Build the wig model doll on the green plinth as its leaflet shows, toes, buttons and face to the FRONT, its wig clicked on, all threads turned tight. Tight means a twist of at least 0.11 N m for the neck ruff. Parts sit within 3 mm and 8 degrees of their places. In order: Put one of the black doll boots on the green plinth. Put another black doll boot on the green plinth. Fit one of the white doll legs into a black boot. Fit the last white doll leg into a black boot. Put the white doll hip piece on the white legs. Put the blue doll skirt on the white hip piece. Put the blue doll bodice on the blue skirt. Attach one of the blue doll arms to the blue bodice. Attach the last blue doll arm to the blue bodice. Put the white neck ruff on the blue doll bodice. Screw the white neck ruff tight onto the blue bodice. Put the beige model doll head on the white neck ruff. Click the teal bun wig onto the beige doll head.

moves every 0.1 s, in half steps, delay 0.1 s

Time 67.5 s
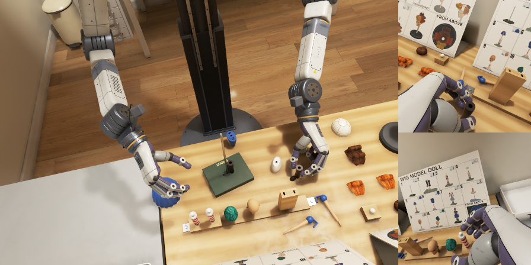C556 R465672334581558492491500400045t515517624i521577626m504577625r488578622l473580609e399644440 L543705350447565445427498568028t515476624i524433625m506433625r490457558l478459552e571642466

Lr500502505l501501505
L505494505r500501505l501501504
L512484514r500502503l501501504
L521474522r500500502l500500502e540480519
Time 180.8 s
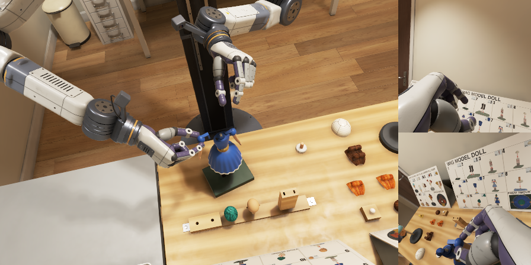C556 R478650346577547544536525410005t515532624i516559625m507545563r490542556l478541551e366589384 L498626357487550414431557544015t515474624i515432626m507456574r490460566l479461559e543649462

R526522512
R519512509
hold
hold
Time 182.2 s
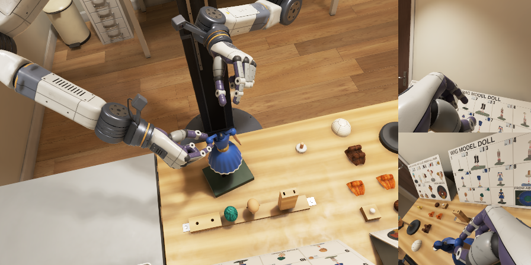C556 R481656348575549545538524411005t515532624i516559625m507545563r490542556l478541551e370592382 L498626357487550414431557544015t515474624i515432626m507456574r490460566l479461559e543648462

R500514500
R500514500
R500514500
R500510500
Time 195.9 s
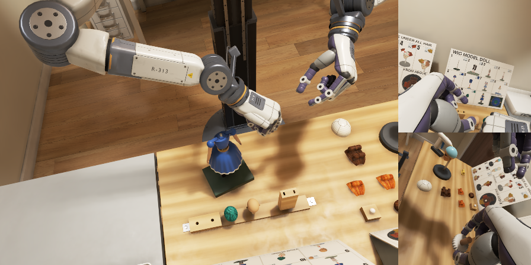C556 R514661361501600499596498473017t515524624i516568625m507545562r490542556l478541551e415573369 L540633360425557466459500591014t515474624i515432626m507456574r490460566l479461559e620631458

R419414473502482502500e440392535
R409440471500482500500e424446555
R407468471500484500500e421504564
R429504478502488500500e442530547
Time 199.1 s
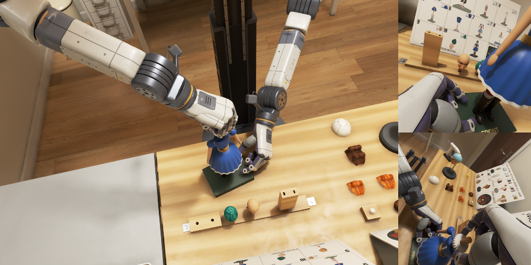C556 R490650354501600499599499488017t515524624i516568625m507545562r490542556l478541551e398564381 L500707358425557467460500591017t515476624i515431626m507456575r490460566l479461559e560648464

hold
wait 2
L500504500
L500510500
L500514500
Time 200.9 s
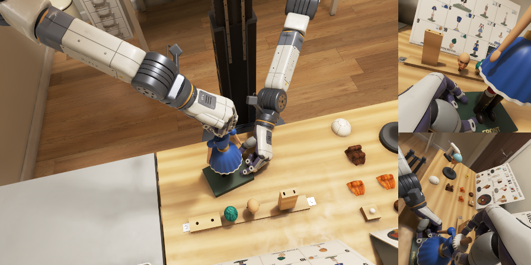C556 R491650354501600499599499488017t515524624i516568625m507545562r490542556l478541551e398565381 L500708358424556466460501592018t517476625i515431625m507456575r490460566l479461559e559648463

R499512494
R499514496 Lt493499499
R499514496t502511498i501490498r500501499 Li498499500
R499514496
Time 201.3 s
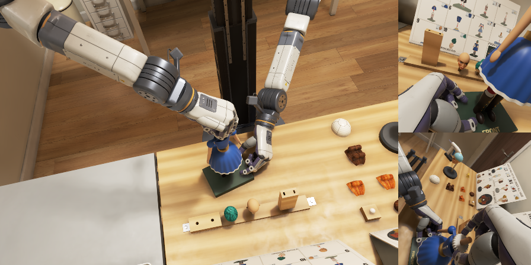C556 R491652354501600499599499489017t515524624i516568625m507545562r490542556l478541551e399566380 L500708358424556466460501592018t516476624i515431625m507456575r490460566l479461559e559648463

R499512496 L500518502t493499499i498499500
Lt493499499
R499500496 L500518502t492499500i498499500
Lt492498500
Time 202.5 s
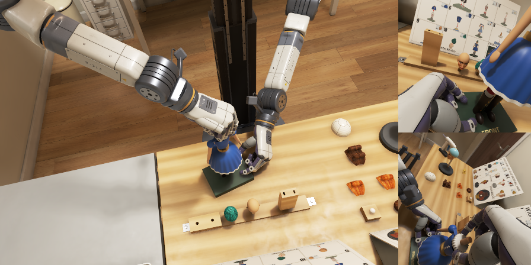C556 R491653354500600499596499473017t515524624i516568625m507545562r490543556l478541551e397569383 L500708358424556466460501592018t516476624i514431625m507456575r490460566l479461559e559648463

R500504498500574500500e477586541
R499502496500586500500 Li499498500
R499502496500592500500
R501502494498580498500t501506499i501493498
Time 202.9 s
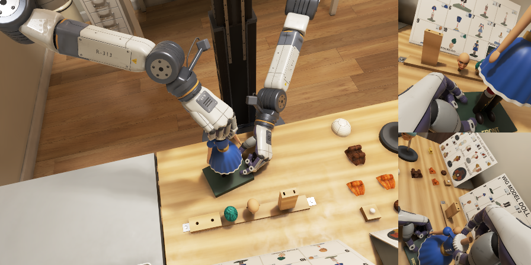C556 R491653354500600499570499429017t515525624i516568625m507545562r490543556l478541551e395583388 L500708358424556466460501592018t516476624i515431625m507456575r490460566l479461559e559648463

R501502496498550500500t500501500i500498500
Rt500498500i500502500 Lt496498499i500501500
Rt500497500i500504500 Lt499494499i501506499m500501498r500500499l500500499
Rt500494500i500507500m500499502r500499501l500499501 Lt500489498i502510498m500500497r500500497l501500497
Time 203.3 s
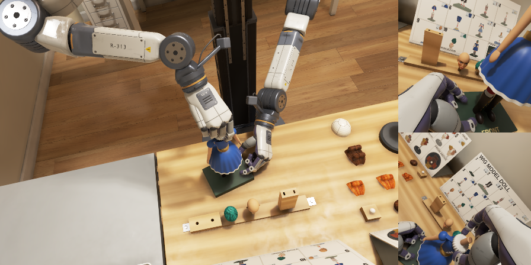C556 R491653353500600498553498415021t515522624i516570625m507545562r490543556l478541551e397588388 L500708358424556466460501591018t517476624i516431625m507456574r490460566l478461559e559648463

Rt500494500m500499506r500499502l501498503 Li501510498m500500497
Rt500497500m500499508r500498506l501498505 Li500510498m500500497r500500497l501499497
Rm500499507r500499504l500500504 Lt498497499i500507499m500500497r500500497l501499497
Rm499500505l500500503 L497516508t498501500i499504499m500500497
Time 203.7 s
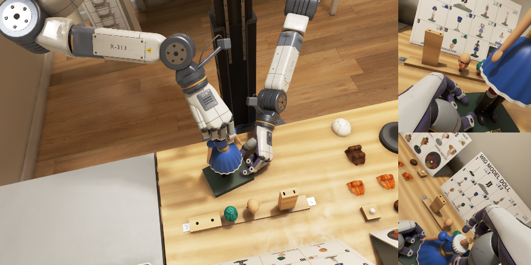C556 R491653353500600498553499415027t514517624i515576626m507543570r490541561l478539556e397588388 L500708357425556465459502591006t517467623i517434625m507456570r490460562l479460555e558648463

R498498500502500498500m499500503r500498503 L497518508t498504501i499502500m500500497r500500497l500500498
R498498500504500499500m500500502r500498503l500500502 L497520508t498505501i499501500m500500497r500499498l500499499
Rr500499503 Lt498506501i499500500m500500499r500499500l500499500
R498502498l501500502 Li499499500m500500502l500500502
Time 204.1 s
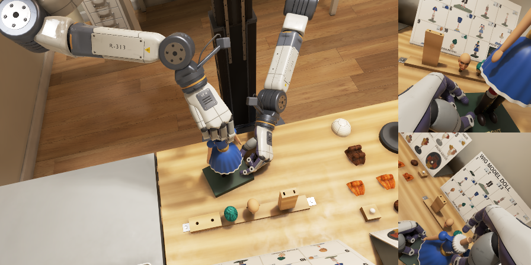C556 R491653354500600500553500415027t515517624i516576626m506543574r490539564l478540558e396587388 L501708357425556465459502591007t518467622i517434625m507456566r490459559l479459553e558648463

Rr500501501 Lt498507502r500500502
Rr500501501 Li498498501m500500503r500500502l500501502
Rr500501501 Lm500500503r500500503l500501502
Lt497506501
Ll501500502
R497502495 Lt497505501m499500501r500500501
hold
Lm500500501
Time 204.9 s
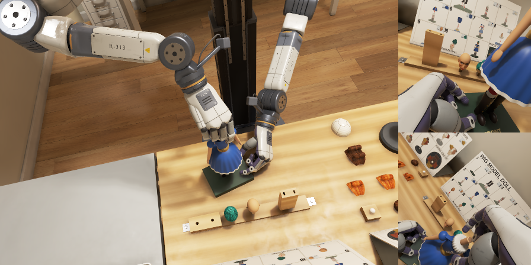C556 R490653353500600500553500415027t515517624i516576626m506543574r490540566l479540559e396587388 L500708357425556465459502591010t518470623i517434625m506456572r490459564l479461558e558648463

Lr500500501
Lm500500501
R498502498 Lt497505501
R485500504
R468498511
R459496516
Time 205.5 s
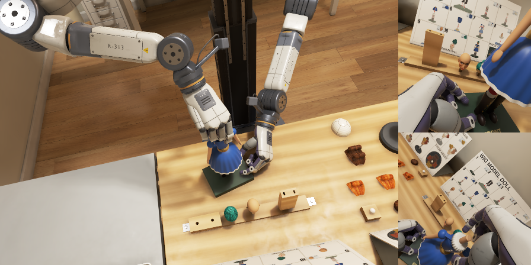C556 R488653354500600500553500415027t515517624i515576626m506543574r490540566l479540559e394586390 L501708357425556465459502591010t518470624i517434625m506456573r490459565l479461558e558648463

R463498514
R471502516
R480502521i500495499
R492502527i500494499
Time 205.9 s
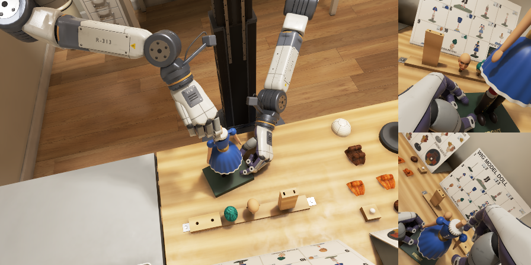C556 R482652357500600500553500415029t515517624i514580626m506543574r490540566l479540559e389584395 L501708357425556465459502591010t518470624i517434625m506456573r490459565l479461558e558648463

R501502531
R513502531i501495500
R524502526i502498500
R534502516
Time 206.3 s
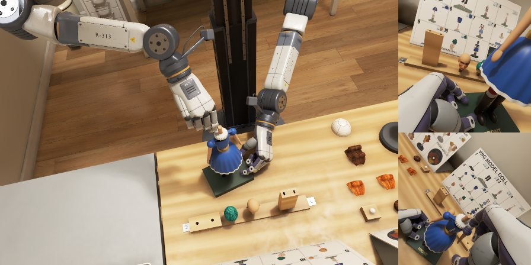C556 R483652363500600500552500415025t515517624i515572625m507543574r490540566l479540559e389585396 L500708357425556465459502591010t518470624i516434625m506456573r490459565l479461558e558648463

R536502504i501503501
R532502493i500504501
R529502484i500506501
R520500475i499508501
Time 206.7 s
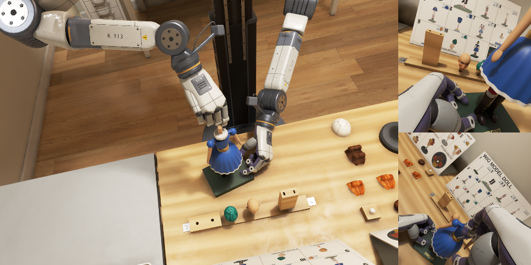C556 R489652364500600500553500415024t515517624i516570625m507543574r490540566l479540559e394589392 L500708357425556465459502591010t518470624i516434625m506456573r490459565l479461558e558648463

R513500468i499509501e515498480
R500502464i499508501e506492489
R488502462i498508500e499488496
R477504468e489486506
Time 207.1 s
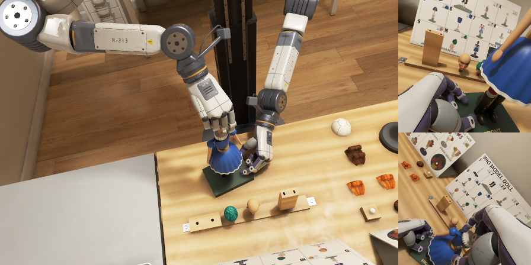C556 R491652359500600500553500415029t515517624i516580626m507543574r490540566l479540559e395588389 L500708357425556465459502591010t518470624i517434625m506456573r490459565l479461558e558648463

R470504475
R468504487i499498500
R468502495i500496500
R471500505i500495500
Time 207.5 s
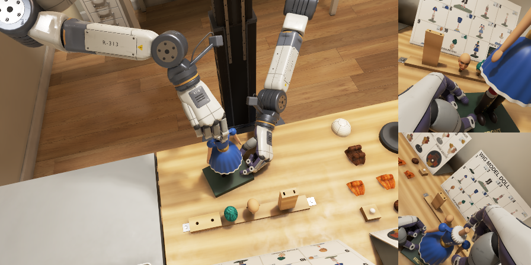C556 R485653355500600500553500415030t515517624i514582625m507543574r490540566l479540559e392585392 L500708357425556465459502591010t518470624i517434625m506456573r490459565l479461558e558648463

R475500514i500494500
R484502522i501494500
R492502527i501494500
R503502529i502494500
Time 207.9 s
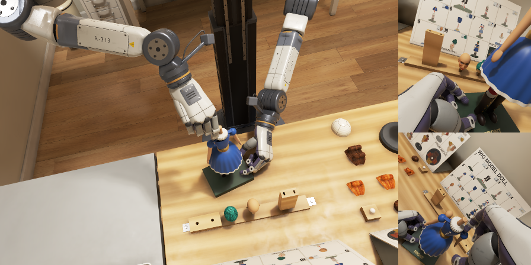C556 R482652359500600500553500415028t515517624i514578625m507543574r490540566l479540559e389584396 L500708357425556465459502591010t518470624i516434625m506456573r490459565l479461558e558648463

R516502529
R527502523
R534502514i502501500
R534502501i501503500
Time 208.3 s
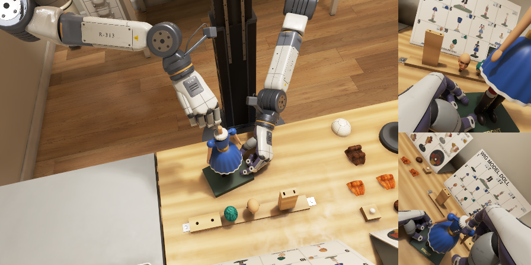C556 R485652364500600500553500415025t515517624i516571625m507543574r490540566l479540559e390587395 L500708357425556465459502591010t518470624i516434625m506456573r490459565l479461558e558648463

R534502493i500505500
R525502482i500507501
R519502473i499508501
R507500467i499507501
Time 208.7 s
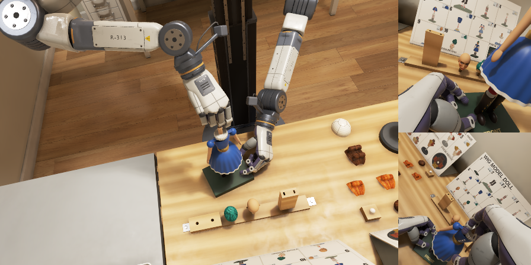C556 R491653363500600500553500415025t515517624i517573625m507543574r490540566l479540559e395589390 L500708357425556465459502591010t518470624i516434625m506456573r490459565l479461558e558648463

R498500463i498507500
R486502463i498506500e496486497
R477504468e489482504
R469504479i499500500
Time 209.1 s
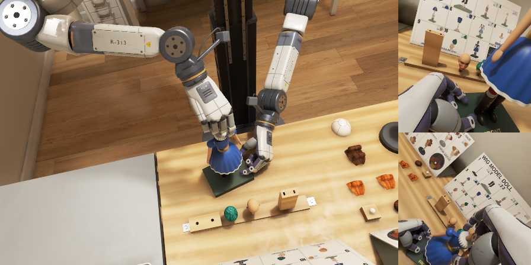C556 R490653357500600500553500415030t515517624i515581625m507543574r490540566l479540559e395587390 L500708357425556465459502591010t518470624i517434625m506456573r490459565l479461558e558648463

R466502486i499498500
R468502499i500496500
R468502507i500495500
R477502517i500495500
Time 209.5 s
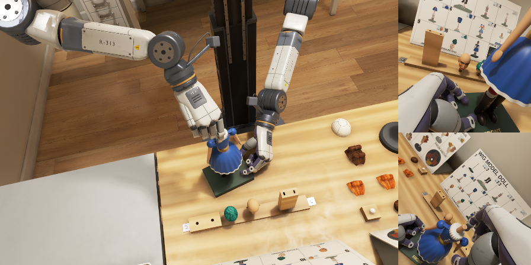C556 R484653356500600500553500415030t515517624i514581626m507543574r490540566l479540559e391585394 L500708357425556465459502591010t518470624i517434625m506456573r490459565l479461558e558648463

R484502524i501494500
R496502528
R505502529i502495500
R511502520
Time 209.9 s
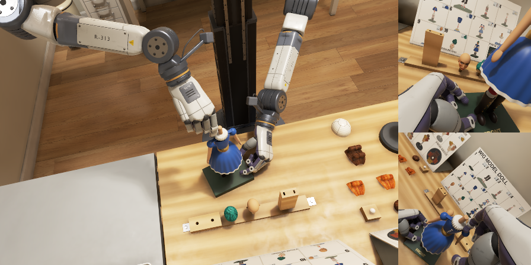C556 R481653361500600499552499415027t515517624i514575625m507543574r490540566l479540559e389584397 L500708357425556465459502591010t518470624i516434625m506456573r490459565l479461558e558648463

Ri502498500
Ri501501500
R503502496i501503500
Ri501505500
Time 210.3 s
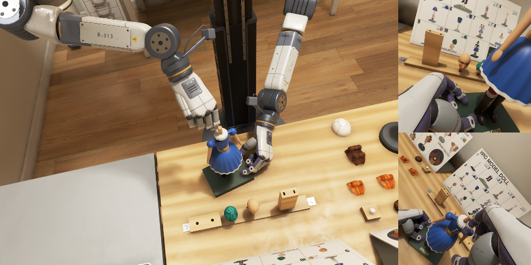C556 R483653362500600500553500415025t515517624i516571625m507543574r490540566l479540559e389585396 L500708357425556465459502591010t518470624i516434625m506456573r490459565l479461558e558648463

R504502499i500506500
R515502505i500507501
R527500508i500507501
R536500504i500507501
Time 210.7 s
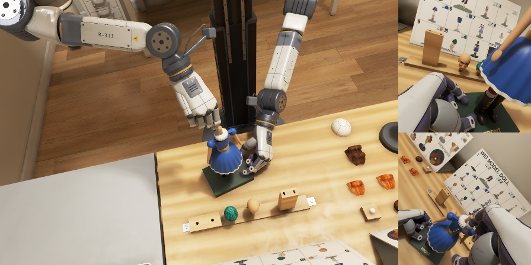C556 R484653364500600500553500415025t515517624i516573625m507543574r490540566l479540559e390586395 L500708357425556465459502591010t518470624i516434625m506456573r490459565l479461558e558648463

R535500494i500508501
R531500483
R523502473i499510500
R511502467i498508500e515498480
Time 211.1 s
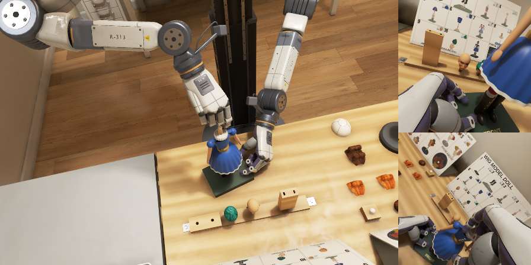C556 R491653363500600500553500415027t515517624i516577626m507543574r490540566l479540559e395589391 L500708357425556465459502591010t518470624i516434625m506456573r490459565l479461558e558648463

R502502464e506492487
R490500464i498503500e499488496
R481502469i499500500e491488505
R474502475i499498500
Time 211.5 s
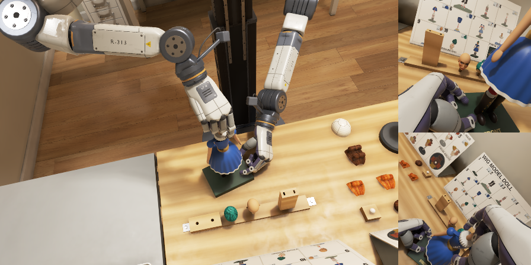C556 R490653357500600500553500415031t515517624i514583626m507543574r490540566l479540559e395587390 L500708357425556465459502591011t518471624i516434625m506456573r490459565l479461558e558648463

R470502485i500496500
R468502495i500495500
R469502503i500495500
R475502514i501495500
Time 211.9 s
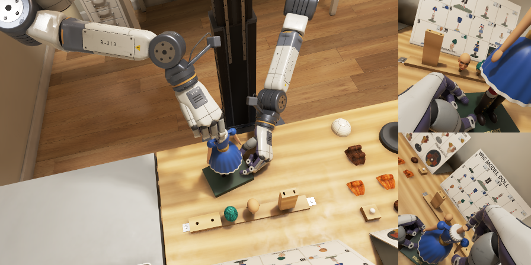C556 R484653356500600500553500415029t515517624i514580626m507543574r490540566l479540559e391585393 L500708357425556465459502591011t518471624i516434625m506456573r490459565l479461558e558648463

R482502521i501494499
R492502527
R503502529i501494499
R516502529i502496500
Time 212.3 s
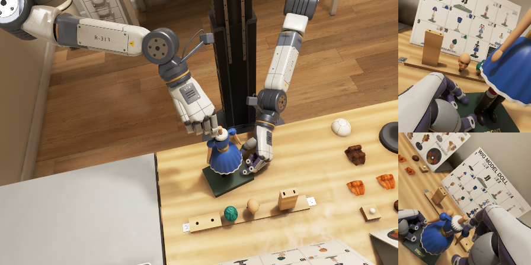C556 R481653360500600500552500415027t515517624i514575625m507543574r490540566l479540559e389585396 L500708357425556465459502591011t518471624i516434625m506456573r490459565l479461558e558648463

R526502525
R534502516
R534500503i501503501
R532500493i500504501
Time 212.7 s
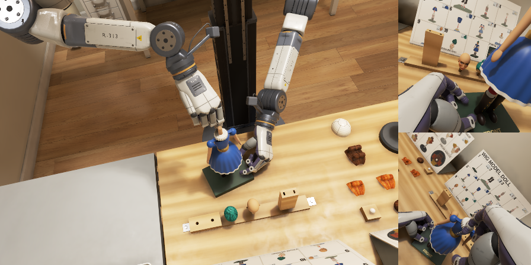C556 R487653364500600500553500415024t515517624i516570625m507543574r490540566l479540559e392588394 L500708357425556465459502591011t518470624i516434625m506456573r490459565l479461558e558648463

R527500484i500507501
R520500475i499508501
R511500467i499508501
R498502463i498506500e504490490
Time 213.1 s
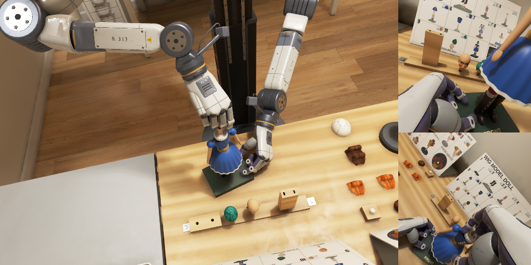C556 R491653361500600500553500415027t515517624i516575626m507543574r490540566l479540559e395590390 L500708357425556465459502591011t518470624i516434625m506456573r490459565l479461558e558648463

R488502464i498505500e497484495
R479502464
R472502471i499500500
R466502482i499498500
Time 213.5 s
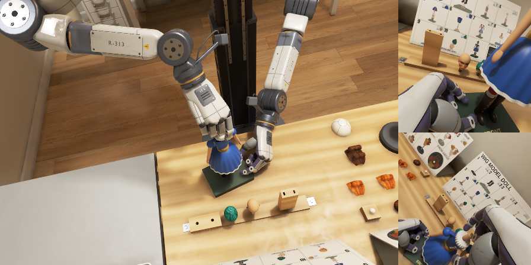C556 R488653355500600500553500415029t515517624i514580626m507543574r490540566l479540559e394587390 L500708357425556465459502591011t518471624i516434625m506456573r490459565l479461558e558648463

R464502496i500497500
R466502509i501497500
R472502520
R481502527
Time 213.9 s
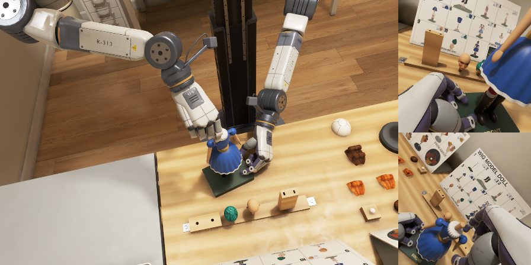C556 R482653356500600500553500415028t515517624i515578626m507543574r490540566l479540559e390584395 L500708357425556465459502591011t518471624i516434625m506456573r490459565l479461558e558648463

R493502533i500498500
R505502533
R515502531
R528502525
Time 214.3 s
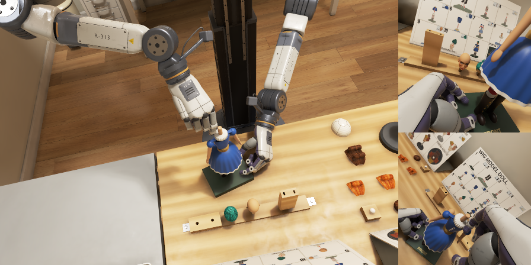C556 R482653363500600500553500415027t515517624i514575626m507543574r490540566l479540559e388585397 L500708357425556465459502591011t518471624i516434625m506456573r490459565l479461558e558648463

R536500514i501501499
R540500502
R536500490i501502500
R528502478i501503501
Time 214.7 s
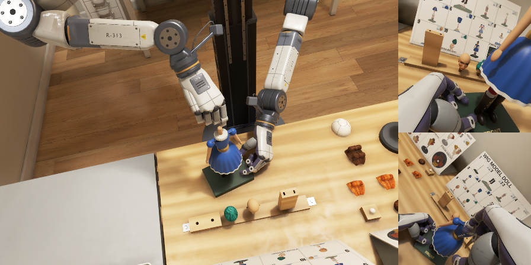C556 R489653365500600500553500415026t515517624i515574625m507543574r490540566l479540559e393589392 L500708357425556465459502591011t518471624i516434625m506456573r490459565l479461558e558648463

R521502469e523500473
R514502462i499501500
R505502456
R493502456
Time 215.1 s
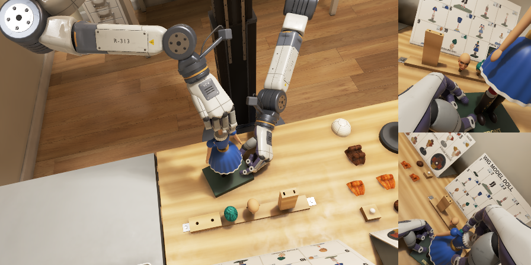C556 R492653358500600500553500415027t515517624i515576625m507543574r490540566l479540559e397589388 L500708357425556465459502591011t518471624i517434625m506456573r490459565l479461558e558648463

R484500461
R486500475
hold
hold
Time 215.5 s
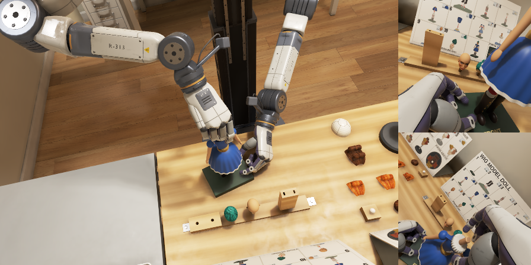C556 R490653354500600500553500415027t515517624i515576625m507543574r490540566l479540559e396588388 L500708357425556465459502591011t518471624i516434625m506456573r490459565l479461558e558648463

R501502496500482500500
R500502498500462500500
R498502498500438500500
R498502500502422500500e489450494
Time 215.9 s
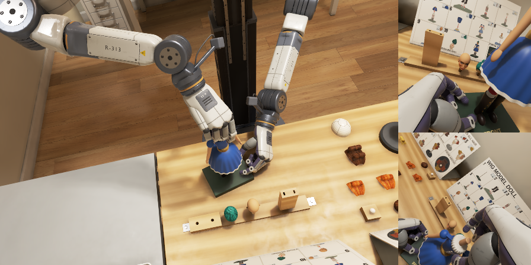C556 R491653354500600500570500429027t515517624i515577625m507543574r490540566l479540559e394584389 L500708357425556465459502591011t518471624i516434625m506456573r490459565l479461558e558648463

R497500495500420498500e499440484
R499500494500426498500
R499500494500434498500
R501500496500442498500
